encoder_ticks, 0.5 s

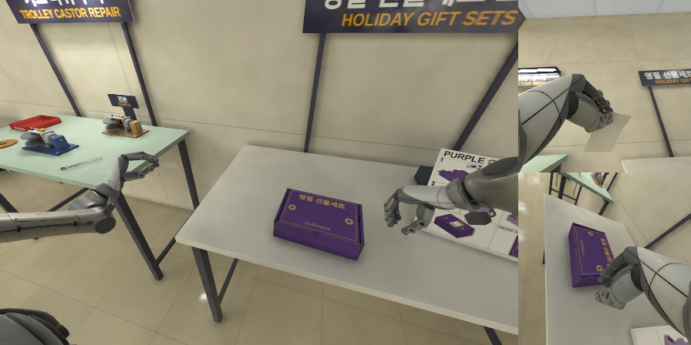R joints 120 61 -145 110 4 10 102, 611 -162 987, 0 0 -100, 56 83 0, 16, tips 16 34 134, 25 66 135, 6 67 135, -11 67 132. L joints -14 91 -24 101 83 60 26, 552 612 1027, 89 -41 -19, -33 -29 -90, 0, tips 17 -43 134, 25 -57 135, 6 -55 135, -11 -55 131. Torso joints 687. Base. Head 23 34. Camera 137 35 1404, 76 32 -57, 39 -92 0
3410,2745,400,3299,2089,2160,3212,16,16,34,134,25,66,135,6,67,135,-11,67,132,1888,3082,1772,3198,2987,2735,2340,0,17,-43,134,25,-57,135,6,-55,135,-11,-55,131,687,0,0,2048,2309,2439

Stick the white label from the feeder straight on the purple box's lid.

3410,2744,400,3300,2089,2160,3212,17,16,34,134,25,66,135,6,66,135,-11,67,132,1887,3083,1772,3198,2987,2735,2340,0,14,-49,132,25,-54,134,6,-52,133,-11,-55,131,687,0,0,2048,2309,2439
